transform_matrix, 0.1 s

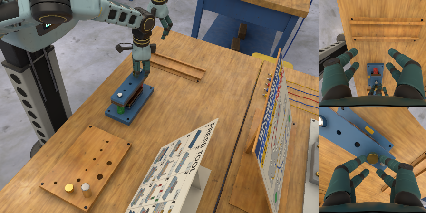R 433 58 137, 0 0 -100, -59 81 0, 26, tips 19 -21 131, 19 21 131, -19 16 130, -19 -16 130. L 398 263 191, 0 0 -100, 100 1 0, 66, tips 19 41 131, 19 -41 131, -19 -41 131, -19 41 131. Camera 791 -629 803, -24 62 -74, 90 43 7
right matrix: -0.807 -0.590 -0.004 0.433 -0.590 0.807 0.000 0.058 0.003 0.002 -1.000 0.137; gripper: 0.026; thumb: 0.019 -0.021 0.131; index: 0.019 0.021 0.131; middle: -0.019 0.016 0.130; ring: -0.019 -0.016 0.130
left matrix: -0.007 1.000 0.001 0.398 1.000 0.007 0.001 0.263 0.001 0.001 -1.000 0.191; gripper: 0.066; thumb: 0.019 0.041 0.131; index: 0.019 -0.041 0.131; middle: -0.019 -0.041 0.131; ring: -0.019 0.041 0.131

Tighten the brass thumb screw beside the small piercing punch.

right matrix: -0.812 -0.583 0.001 0.434 -0.583 0.812 0.005 0.058 -0.004 0.003 -1.000 0.136; gripper: 0.002; thumb: 0.019 -0.007 0.126; index: 0.019 0.002 0.124; middle: -0.019 -0.001 0.123; ring: -0.019 0.001 0.123
left matrix: -0.007 1.000 0.001 0.397 1.000 0.007 0.001 0.263 0.001 0.001 -1.000 0.191; gripper: 0.067; thumb: 0.019 0.042 0.131
